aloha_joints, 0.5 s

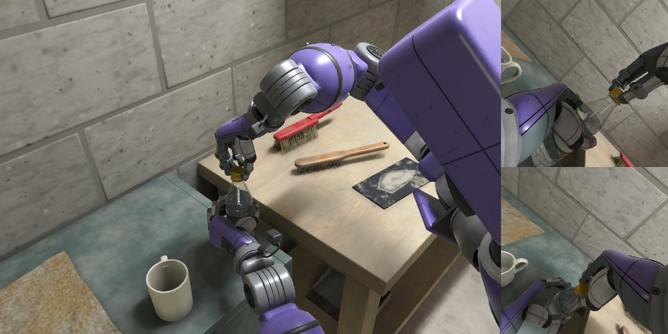R joints 152 61 -94 119 -103 103 -93, 483 -271 1101, 0 0 -100, 82 -57 0, 21, tips 15 29 124, 22 65 126, 4 66 125, -12 59 122. L joints 69 -1 -53 96 -148 31 -94, 486 -277 1010, -17 -98 -11, -98 17 -4, 44, tips 14 -14 124, 21 -72 125, 4 -73 125, -11 -74 121. Torso joints 371. Camera 395 368 1585, 8 -80 -59, -100 -7 -4
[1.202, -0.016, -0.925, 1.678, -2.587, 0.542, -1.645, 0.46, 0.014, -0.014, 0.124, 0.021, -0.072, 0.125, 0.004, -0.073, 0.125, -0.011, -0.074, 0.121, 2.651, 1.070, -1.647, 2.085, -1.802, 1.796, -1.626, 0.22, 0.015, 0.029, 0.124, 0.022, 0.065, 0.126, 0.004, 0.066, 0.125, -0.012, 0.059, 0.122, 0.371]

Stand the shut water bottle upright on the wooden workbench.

[1.201, -0.016, -0.926, 1.674, -2.586, 0.539, -1.646, 0.30, 0.017, -0.043, 0.118, 0.020, -0.058, 0.122, 0.005, -0.064, 0.123, -0.011, -0.071, 0.121, 2.803, 0.798, -1.945, 1.864, -1.582, 2.010, -0.917, 0.06, 0.018, 0.055, 0.114, 0.021, 0.047, 0.119, 0.004, 0.056, 0.122, -0.012, 0.058, 0.122, 0.372]
